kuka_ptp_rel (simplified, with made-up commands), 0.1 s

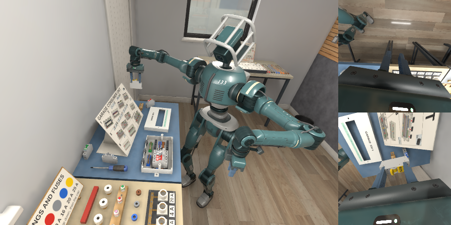R joints 99 85 -79 103 -86 109 -30, 369 -467 278, 1 -2 -100, 75 -66 2, 44. L joints 86 78 -80 111 -89 96 -17, 394 381 197, 0 1 -100, 77 64 0, 22. Torso joints 451. Base. Camera 949 566 847, -54 -61 -58, -77 63 6

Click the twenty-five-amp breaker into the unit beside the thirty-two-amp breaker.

R: PTP_REL {A1 5.65, A2 -2.41, A3 -5.35, A4 2.38, A5 2.08, A6 -0.58, A7 5.03}
R: GRIP(34.1)
L: PTP_REL {A1 0.52, A2 -0.09, A3 0.33, A4 -0.12, A5 0.40, A6 0.75, A7 0.00}
SET_torso({t1 -5.0})
